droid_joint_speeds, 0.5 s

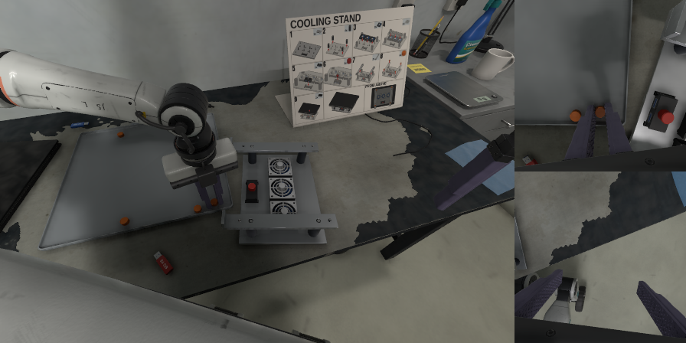R joints -26 132 28 116 -58 71 -140, 392 -295 168, 0 0 -100, 0 -100 0, 128. L joints 98 48 -111 121 -93 75 -69, 377 188 16, 1 0 -100, 62 -78 0, 17. Torso joints 206. Base. Head 15 52. Camera 143 19 469, 60 16 -78, 25 -97 0

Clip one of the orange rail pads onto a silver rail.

[0.00, 0.00, 0.00, 0.00, 0.00, 0.00, 0.00, 0.00, 0.15, -0.01, 0.10, 0.02, 0.20, 0.13, -0.08, 1.00, 0.000, 0.000, 0.000, 0.000, 0.00, 0.00]
